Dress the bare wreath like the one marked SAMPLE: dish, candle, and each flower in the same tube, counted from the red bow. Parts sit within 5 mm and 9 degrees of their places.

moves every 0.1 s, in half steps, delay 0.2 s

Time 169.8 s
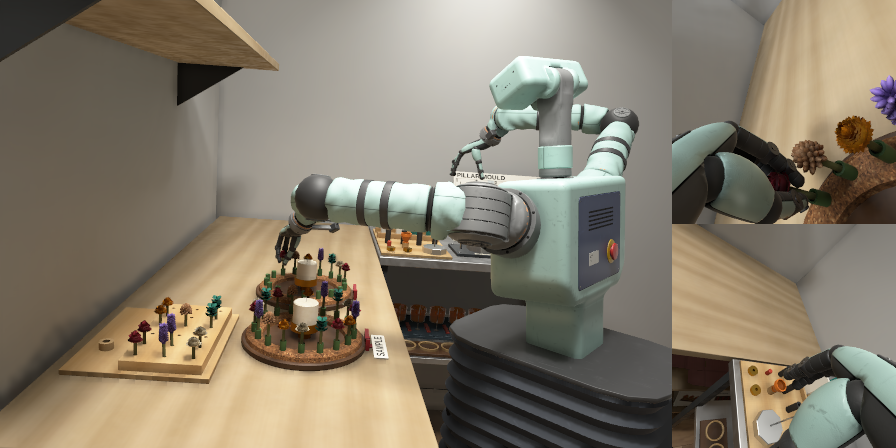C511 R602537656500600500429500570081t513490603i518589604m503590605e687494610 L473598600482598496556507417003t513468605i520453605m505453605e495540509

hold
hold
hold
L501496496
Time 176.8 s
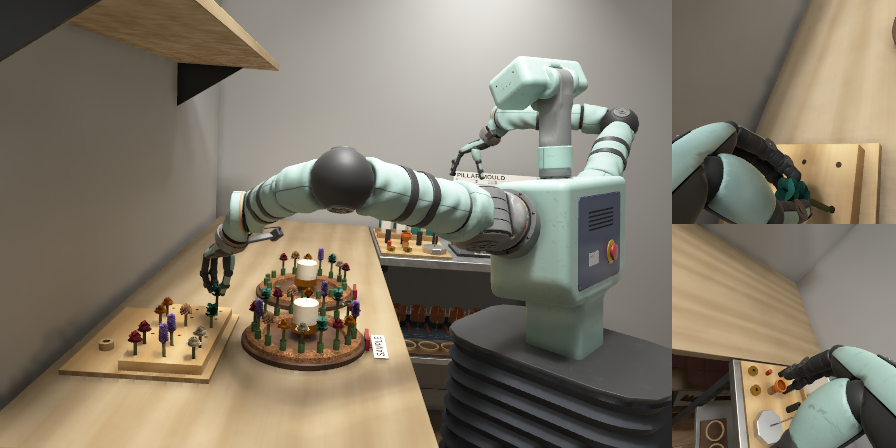C511 R602537656500600500429500570081t513490603i518589604m503590605e687494610 L446589515500600500576500435014t513475604i520447605m505448605e504523442

L513432542498502500500
L520452571498504500500
L524470588500506500500e469500552
L526484597500506500500e464506565
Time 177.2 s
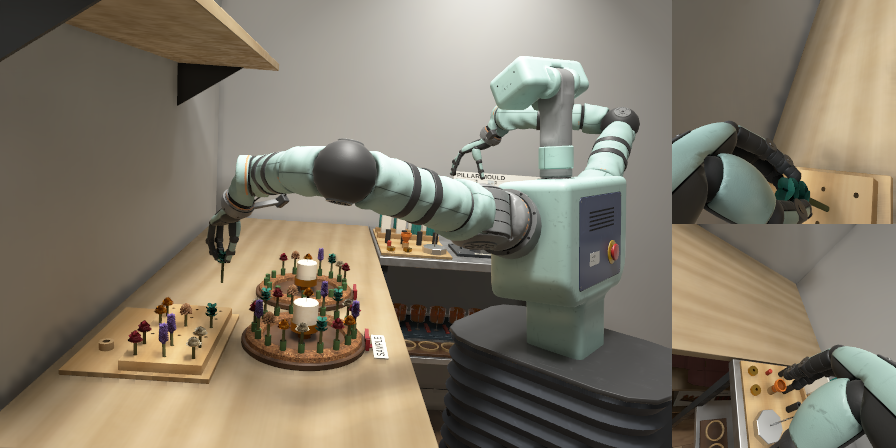C511 R602537656500600500429500570081t513490603i518589604m503590605e687494610 L448574521500600500576500434014t513475604i520447605m505448605e505520442

L530492600500506500500e465510570
L530498600502508500500
L528496599502508500500
L528496599502506500500
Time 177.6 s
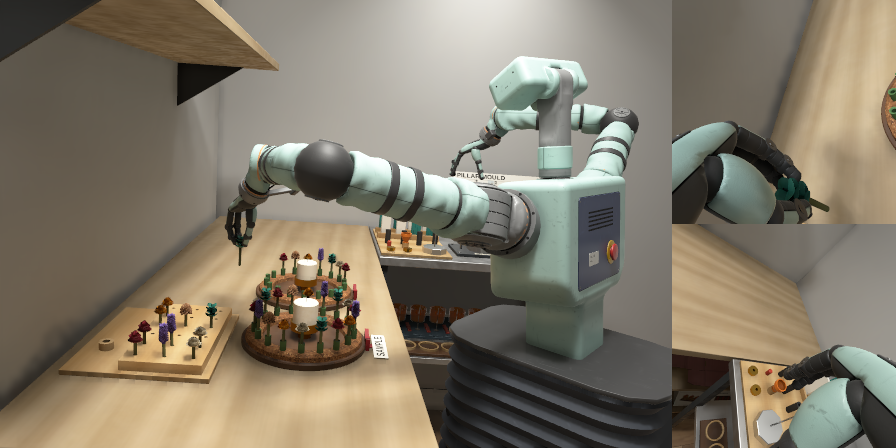C511 R602537656500600500429500570081t513490603i518589604m503590605e687494610 L454571543500600499572499431014t513475604i520447605m505448605e497521455

L530496600502506500500
L530498600500506502500
L528498599500506502500
L528500597502506500500
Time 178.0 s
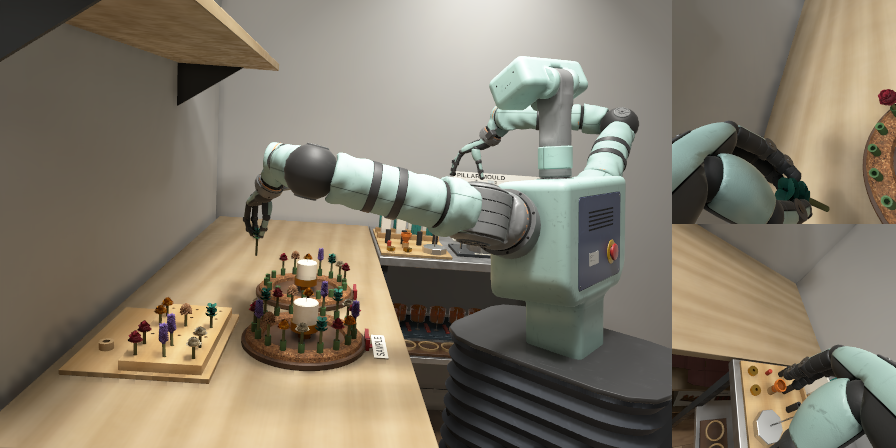C511 R602537656500600500429500570081t513490603i518589604m503590605e687494610 L460571566501600500569499427014t513475604i520447605m505448605e492524473

L527506593502506500500
L525514584502506500500
L517520558
L508522529501502502500e507510532
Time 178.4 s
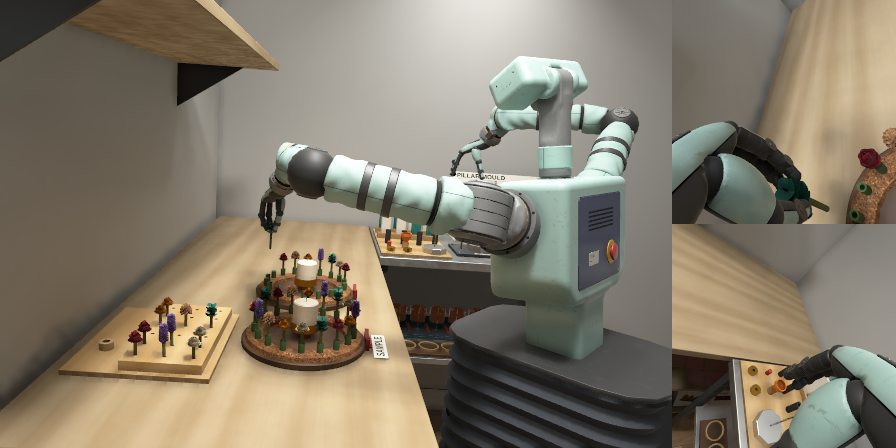C511 R602537656500600500429500570081t513490603i518589604m503590605e687494610 L466573587501600499565499424014t513475604i520447605m505448605e492526494

L502514509
hold
L501498496502500500500
hold
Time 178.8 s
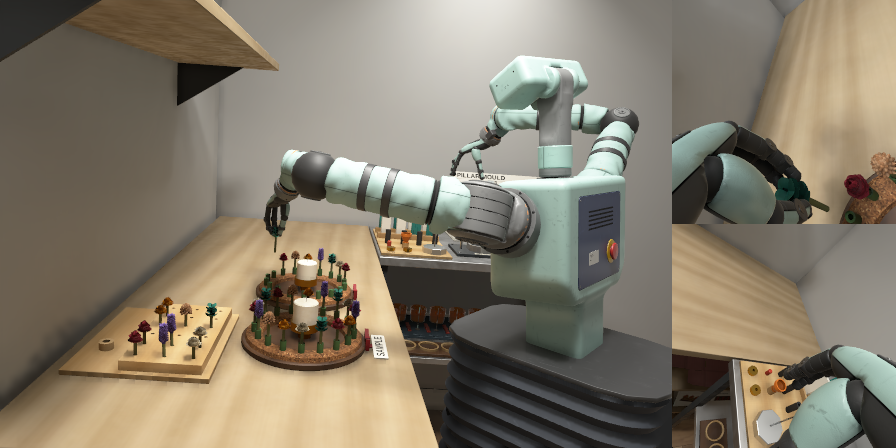C511 R602537656500600500429500570081t513490603i518589604m503590605e687493610 L467577594500600499564499423014t513475604i520447605m505448605e493528502

L500498498
L503506497502500500500
L503516495504500501500
L503526495506500501500
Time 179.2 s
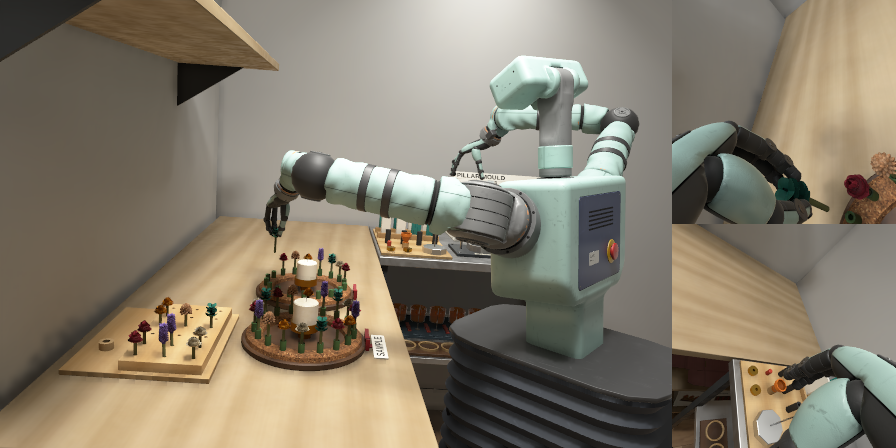C511 R602537656500600500429500570081t513490603i518589604m503590605e687493610 L467577594500600500564500423014t513475604i520447605m505448605e493529502

L503534497
L503534497502500500500
L500532498
L498526500
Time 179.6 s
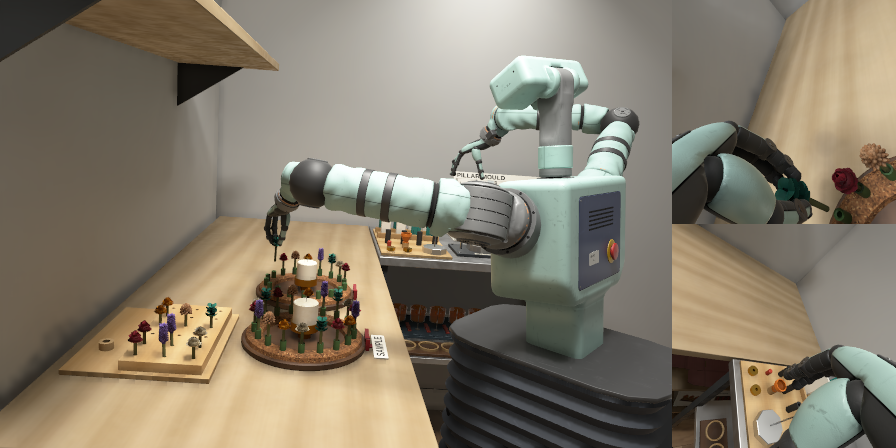C511 R602537656500600500429500570081t513490603i518589604m503590605e687493610 L468584594499600503564503423014t513475604i520447605m505448605e492532500

L494524499
L497518497
L500514498
L503514497
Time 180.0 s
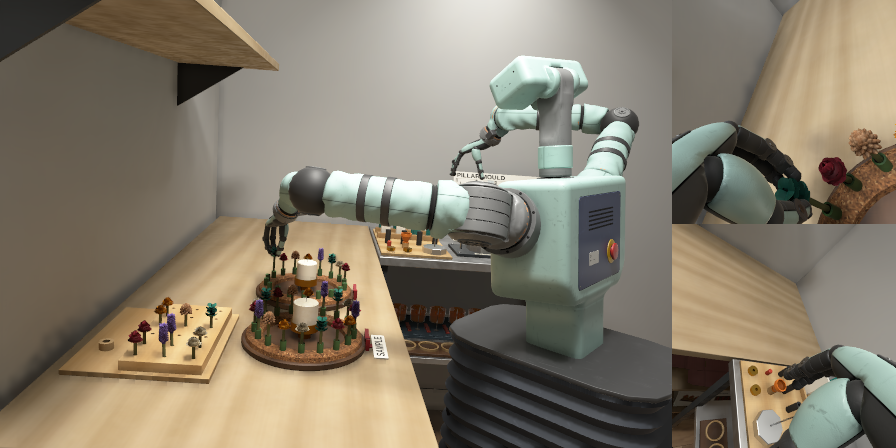C511 R602537656500600500429500570081t513490603i518589604m503590605e687493610 L467590594499600503564503423014t513475604i520447605m505448605e492536501

L503512497
hold
hold
hold
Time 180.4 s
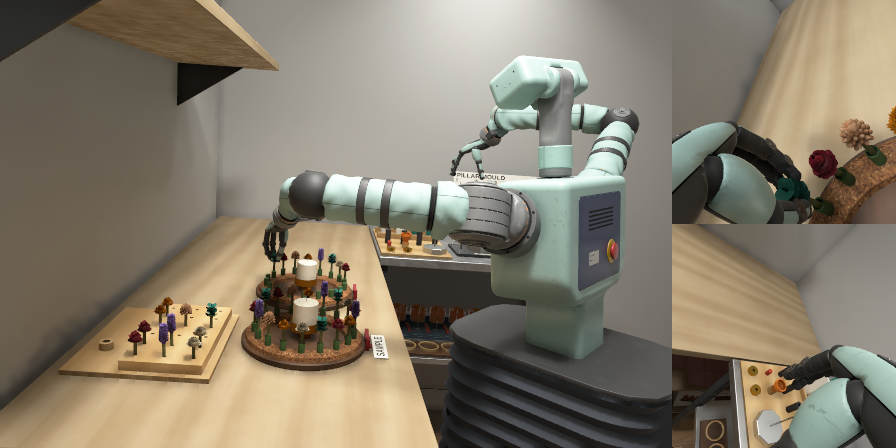C511 R602537656500600500429500570081t513490603i518589604m503590605e687493610 L467594594499600503564503423014t513475604i520447605m505448605e492538501

hold
hold
L501498496
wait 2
L500496498t500498500i500502500
Lt500499500i500501500m500501500
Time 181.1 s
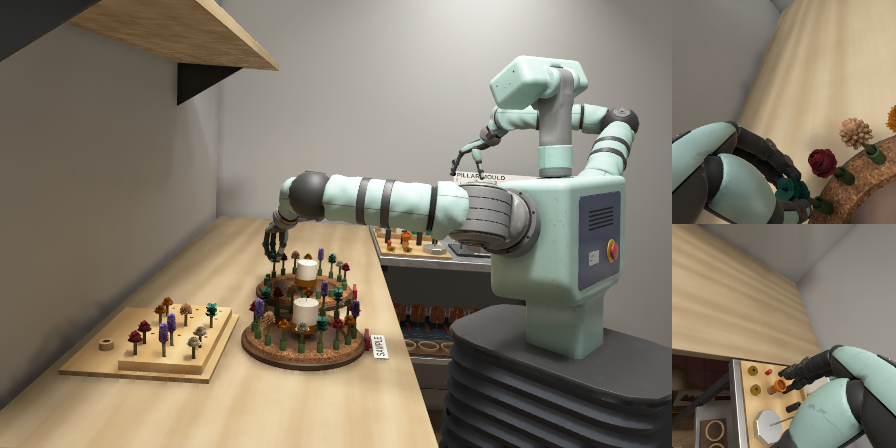C511 R602537656500600500429500570081t513490603i518589604m503590605e687493610 L467594594499600503564503423014t513475604i520447605m505448605e492538501

L500494498t500501500i500499500m500499500
Li500498500m500498500
L501494496t500502500i500497500m500498500
L501490496t500503500i500497500m500497500
L501478496t500505500i500495500m500494500
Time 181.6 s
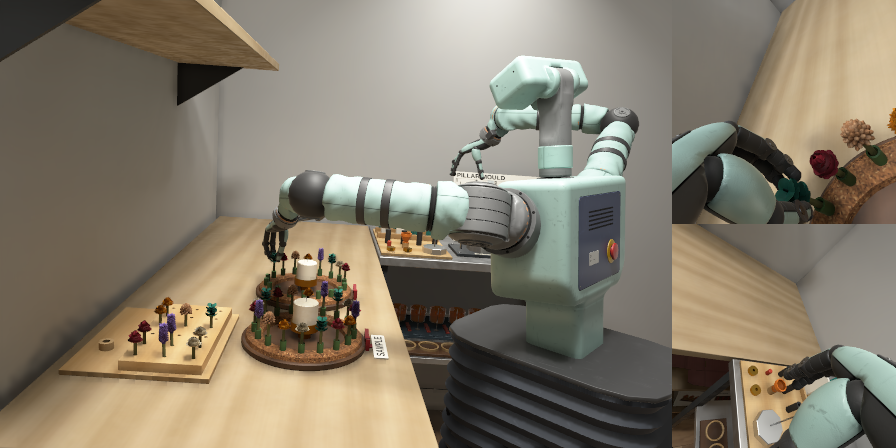C511 R602537656500600500429500570081t513490603i518589604m503590605e687493610 L467593594499600503564503423017t513476605i520446605m505447605e492537501

L502466492
L497458470500498502500i500497500
L493460445
L486470421498498501500t500501500
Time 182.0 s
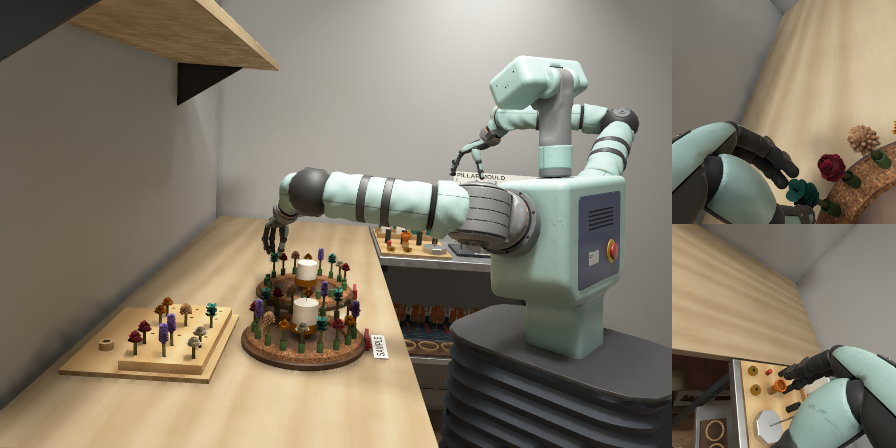C511 R602537656500600500429500570081t513490603i518589604m503590605e687493610 L467589593499600503564503423026t513480605i520441605m505441605e492535500

L483482401497496503500
L483492393497494503500e501478412
L481498391495496503500
L481498391495496503500
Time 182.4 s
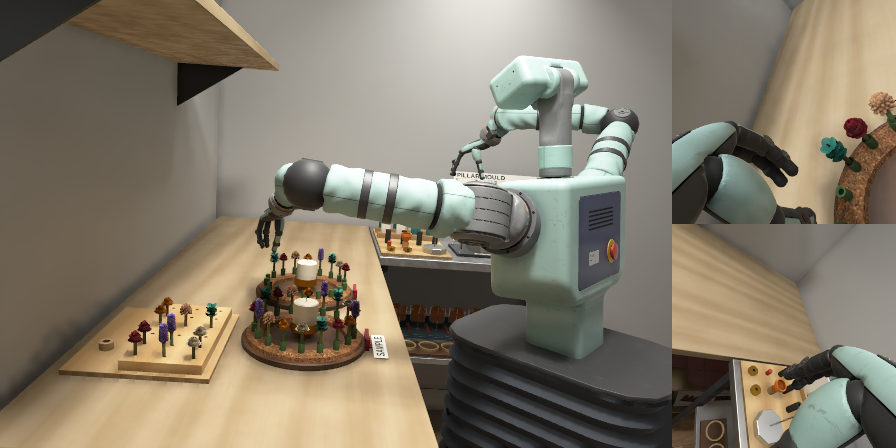C511 R602537656500600500429500570081t513490603i518589604m503590605e687493610 L464583577496600502566504425028t512481604i520440605m505440605e490531485

L483498393497496503500
L483498393495496503500
L483498393495494503500
L483498393497494503500
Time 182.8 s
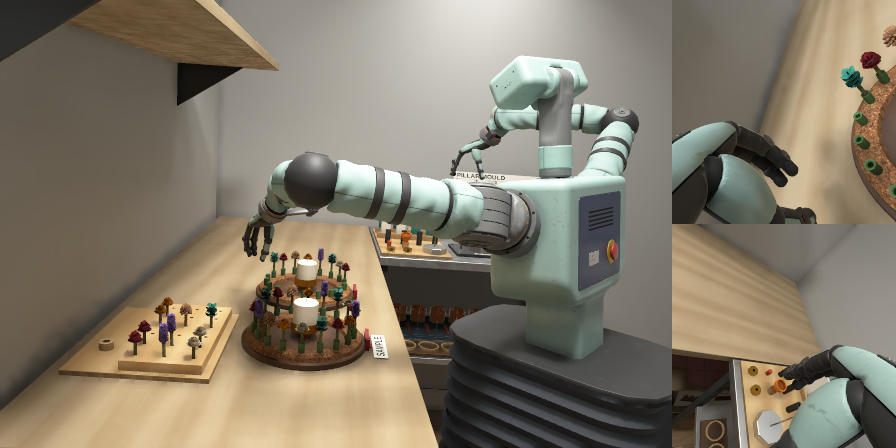C511 R602537656500600500429500570081t513490603i518589604m503590605e687494610 L460583554493600500568505427029t512481604i520440605m505440605e493526464

L483498391497496503500
L483498393495496503500
L482498395495494503500
L482498395497494505500
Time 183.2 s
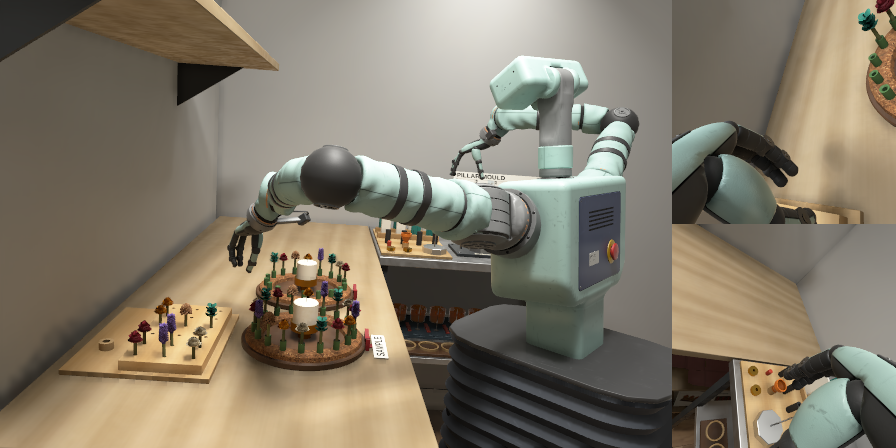C511 R602537656500600500429500570081t513490603i518589604m503590605e687494610 L456583530490599498570506429029t512481604i520440605m505440605e501522446

L482498395497496505500
L484498395495496503500
L484500395495496503500
L483506399497496503500e540488471
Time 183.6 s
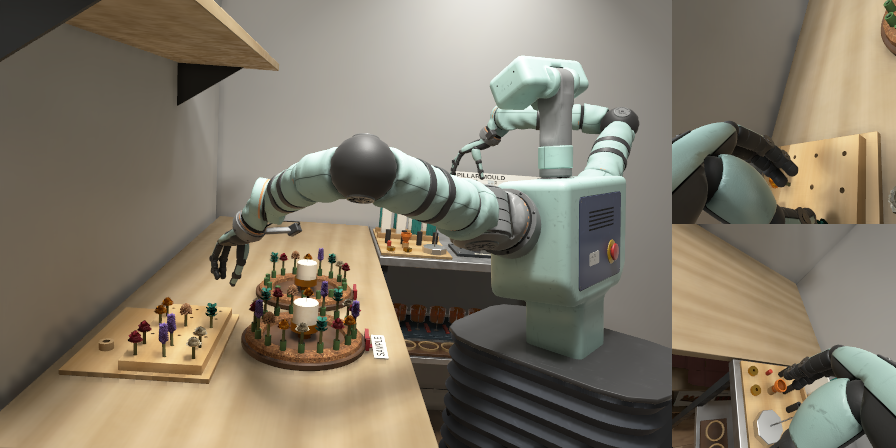C511 R602537656500600500429500570081t513490603i518589604m503590605e687493610 L451583506486599495573507432029t512481604i520440605m505440605e512517434

L485514408497494503500e530494476
L491520436
L496522464
L500514484
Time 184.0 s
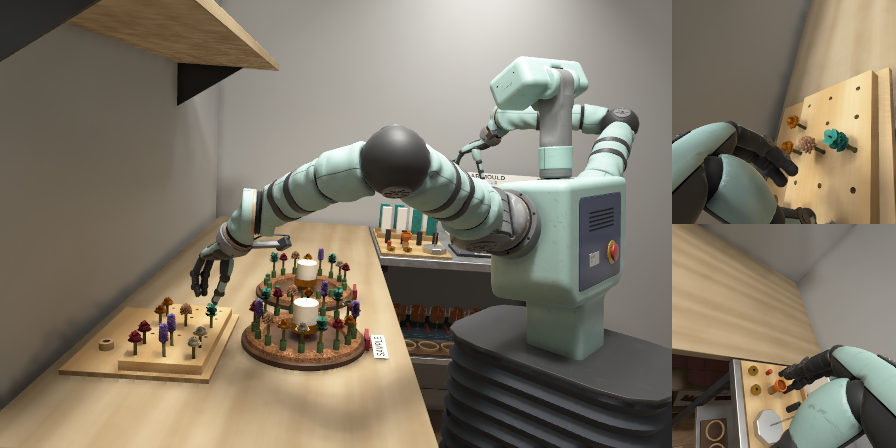C511 R602537656500600500429500570081t513490603i518589604m503590605e687494610 L447585485484598492575507434029t512481604i520440605m505440605e521514427

L501502496
hold
hold
hold
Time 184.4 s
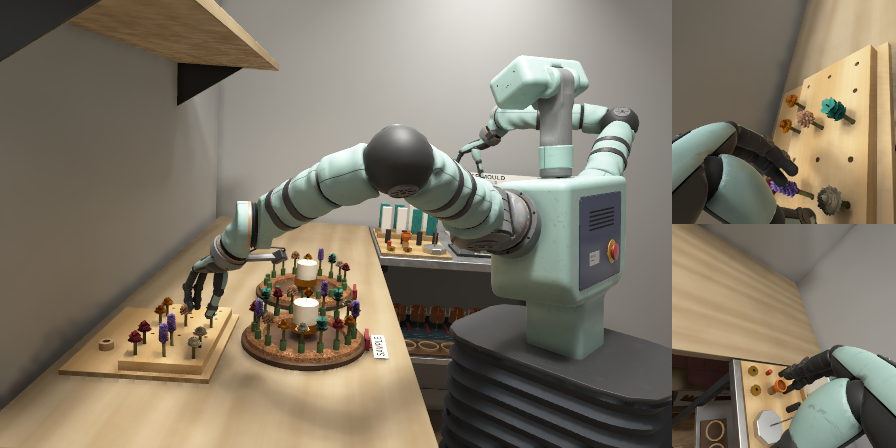C511 R602537656500600500429500570081t513490603i518589604m503590605e687493610 L446589480484598492575507435029t512481604i520440605m505440605e521514427

hold
L502496500
L501496502
hold
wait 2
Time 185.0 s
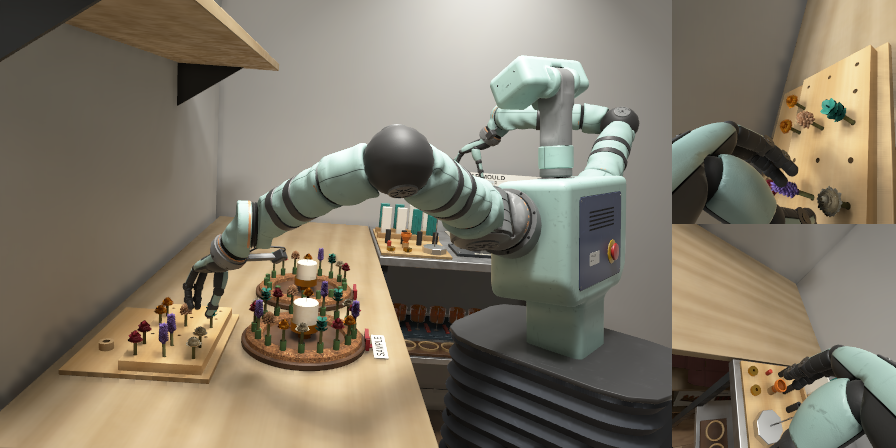C511 R602537656500600500429500570081t513490603i518589604m503590605e687493610 L446589480484598491575507435029t512481604i520440605m505440605e521514427

L502514499
L502534499
L502550500500500502500
L502558500
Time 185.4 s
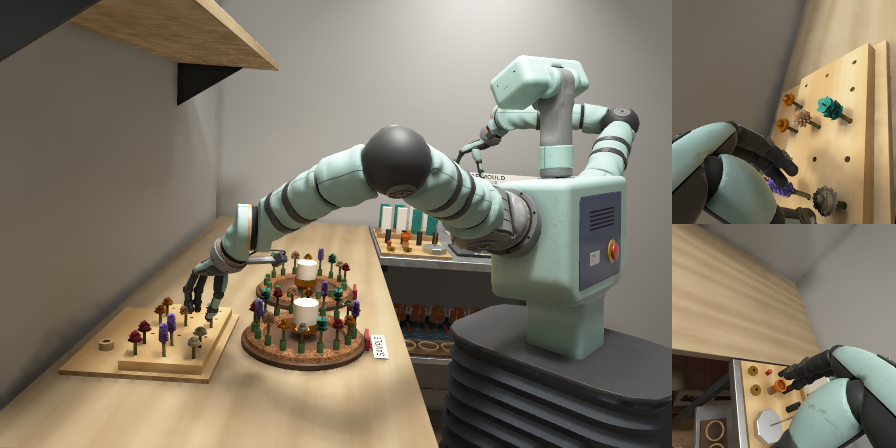C511 R602537656500600500429500570081t513490603i518589604m503590605e687493610 L446591480484598491575507435029t512481604i520440605m505440605e521514427

L502546500
L502530499
L502512499
hold
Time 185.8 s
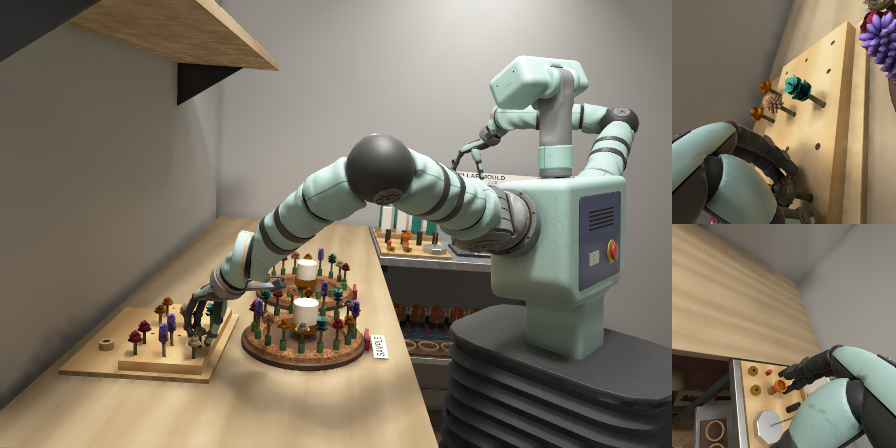C511 R602537656500600500429500570081t513490603i518589604m503590605e687493610 L446603480483598491575507435029t512481604i520440605m505440605e516517430

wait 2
Lt500497500i500503500m500502500
Lt500495500i500506500m500505500
Lt500495500
Lt500495500i500506500m500505500
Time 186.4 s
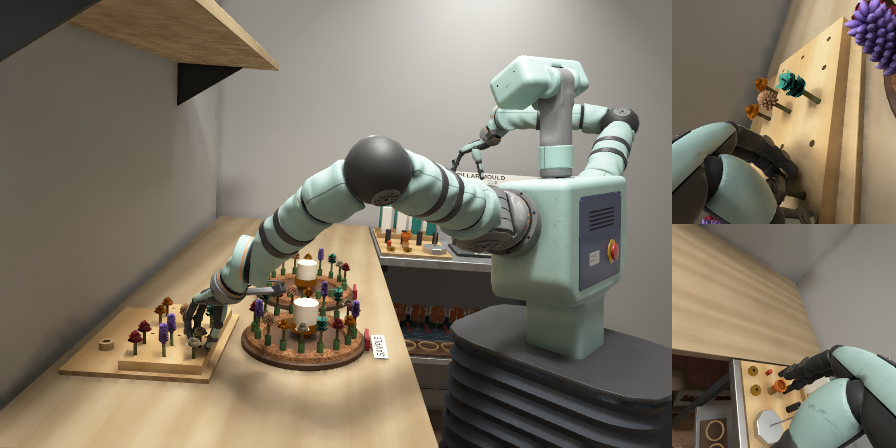C511 R602537656500600500429500570081t513490603i518589604m503590605e687493610 L446604480483598491575507435028t512481604i520441605m505440605e515518430

Lt500496500i500506500m500505500
Lt500496500i500506500m500505500
Lt500496500i500505500m500505500
Lt500496500m500505500
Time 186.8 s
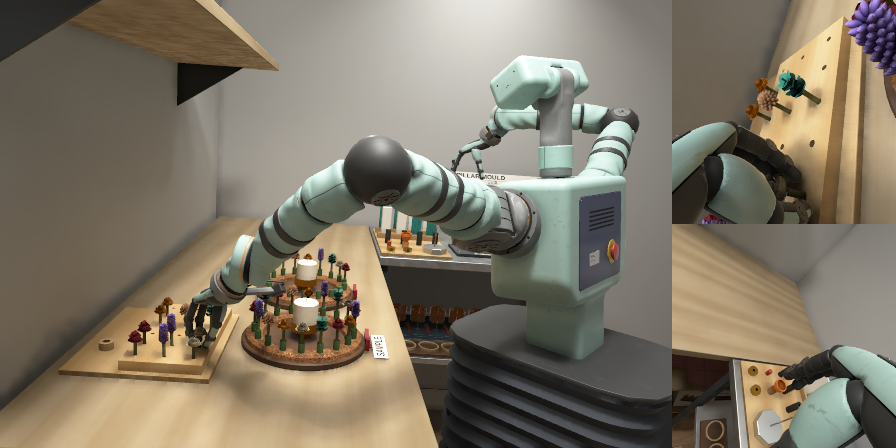C511 R602537656500600500429500570081t513490603i518589604m503590605e687493610 L446604480483598491575507435015t513475604i520448606m505447605e515518430

Lt500499500m500501500
Lt500497499i500502499m500501499
L502494499t500498500i500500499m500501500
L502484499t500498500i500501500
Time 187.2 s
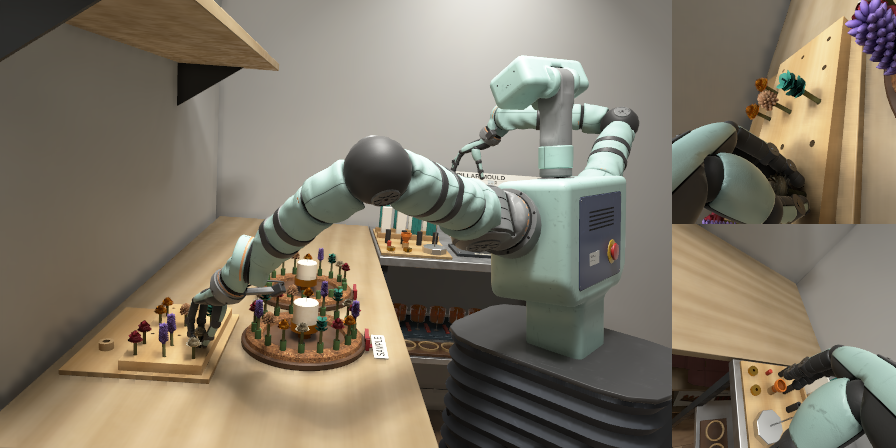C511 R602537656500600500429500570081t513490603i518589604m503590605e687493610 L446604480483598491575507435006t513471605i520453606m505452605e515518430

L502468499t500499500m500501500
L502446499
L502426500t500498499m500501499
L505414512m500501500
